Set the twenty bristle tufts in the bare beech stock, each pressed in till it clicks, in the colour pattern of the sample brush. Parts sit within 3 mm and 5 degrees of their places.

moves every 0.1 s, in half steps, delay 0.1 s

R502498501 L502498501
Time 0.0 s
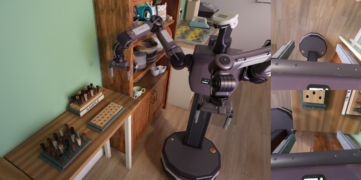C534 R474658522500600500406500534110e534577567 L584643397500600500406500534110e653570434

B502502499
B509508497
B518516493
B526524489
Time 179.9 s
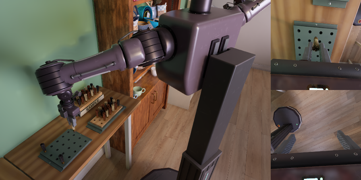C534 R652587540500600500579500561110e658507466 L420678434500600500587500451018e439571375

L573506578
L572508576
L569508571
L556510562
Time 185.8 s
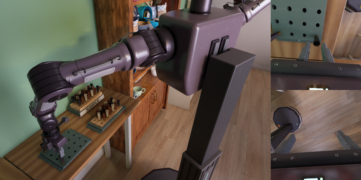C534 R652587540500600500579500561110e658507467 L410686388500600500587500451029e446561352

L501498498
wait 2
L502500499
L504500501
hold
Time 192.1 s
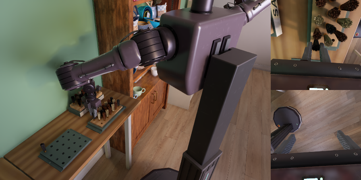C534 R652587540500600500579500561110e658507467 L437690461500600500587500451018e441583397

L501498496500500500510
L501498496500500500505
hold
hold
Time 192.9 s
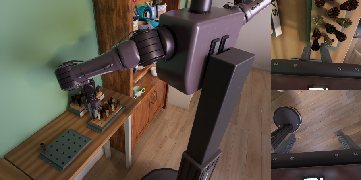C534 R652587540500600500579500561110e658507466 L437689461500600500587500451023e441583397

L499460496
L494438493
L485430483500500500506
L464450458
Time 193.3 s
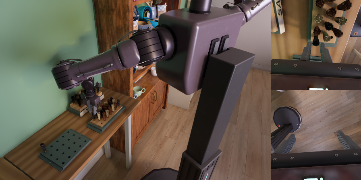C534 R652587541500600500579500561110e658507466 L436679460500600500587501451023e439578392

L441480435e492470455
L430502424
L425510423
L427514420
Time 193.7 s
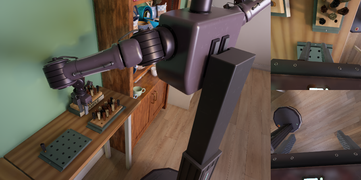C534 R652587540500600500579500561110e658507466 L423675447500600500587500451029e438572381

L427512422
L428512424
L428512424
L428512424
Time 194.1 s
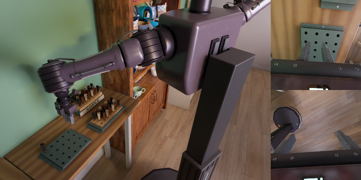C534 R652587540500600500579500561110e658507466 L406678430500600500587500451029e439571375

L429512422
L430514426
L434514431
L445514442
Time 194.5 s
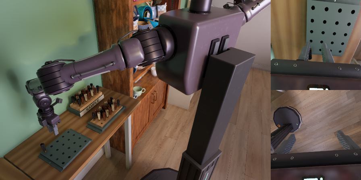C534 R652587540500600500579500561110e658507466 L390682414500600500587500451029e439572375

L456514454
L473514470
L487512483
L496506493
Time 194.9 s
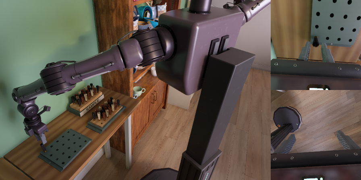C534 R652587540500600500579500561110e658507466 L382685405500600500587500451029e439575379

hold
hold
L503514497
L503528495
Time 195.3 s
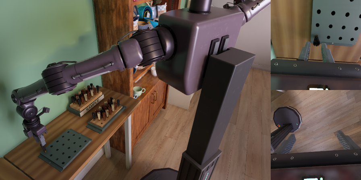C534 R652587540500600500579500561110e658507466 L381687404500600500587500451029e439576381

L503528497
L502518499
L502510499
hold
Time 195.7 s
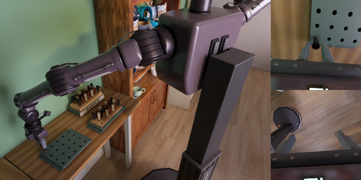C534 R652587540500600500579500561110e658507466 L381692404500600500587500451029e440580384

L503500497
L501498498500500500471
L502498499
hold
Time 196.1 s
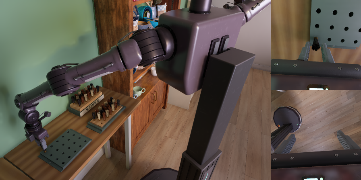C534 R652587540500600500579500561110e658507466 L381692404500600500587500451029e440580384

hold
hold
hold
L501496498
L501480498
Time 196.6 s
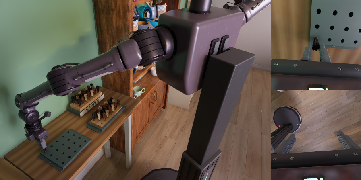C534 R652587540500600500579500561110e658507466 L381692404500600500587500451018e440580384

L504460501
L517440508e493452452
L532432520
L558446538
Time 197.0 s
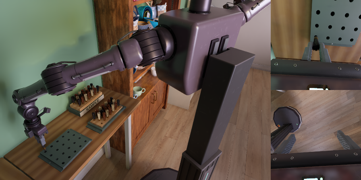C534 R652587540500600500579500561110e658507466 L384682406500600500587500451018e439571374

L579468555
L587488563
L589498567
L589500567
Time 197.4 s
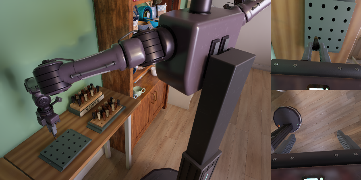C534 R652587540500600500579500561110e658507466 L400676418499600500587500451018e440568369

L590502565
L589502563
L590500565e494510531
L589502563
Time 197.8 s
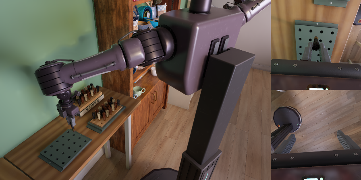C534 R652587540500600500579500561110e658507466 L420677433500600500587500451018e439570373

L588504565
L585508562
L580510557
L567514548
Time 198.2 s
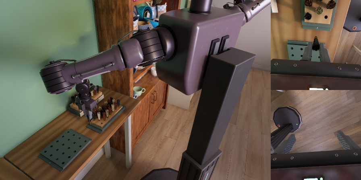C534 R652587540500600500579500561110e658507466 L439678447500600500587500451018e439576383

L551518536
L532520520
L517520508
L504512501
